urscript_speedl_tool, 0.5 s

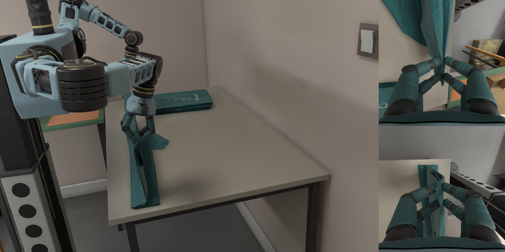R -196 413 945, -29 95 -7, -93 -30 -22, 1, tips 19 -11 128, 19 6 127, -19 8 128, -19 -8 128. L -322 413 1526, -29 95 -7, -93 -30 -22, 0, tips 19 11 128, 19 -6 127, -19 -8 128, -19 9 128. Base. Camera 643, -3 38 92, 100 9 0

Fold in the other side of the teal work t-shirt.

speedl(in_tool([0.000, -0.065, 0.032, 0.00, 0.00, 0.00]), a=5) # right
rq_move(255) # right
set_thumb([0.000, 0.000, 0.000]) # right
set_index([0.000, 0.000, 0.000]) # right
set_middle([0.000, 0.000, 0.000]) # right
set_ring([0.000, 0.000, 0.000]) # right
speedl(in_tool([0.000, -0.065, 0.031, 0.00, 0.00, 0.00]), a=5) # left
rq_move(255) # left
set_thumb([0.000, 0.000, 0.000]) # left
set_index([0.000, 0.000, 0.000]) # left
set_middle([0.000, 0.000, 0.000]) # left
set_ring([0.000, 0.000, 0.000]) # left
set_base([0.000, 0.000, 0.000])
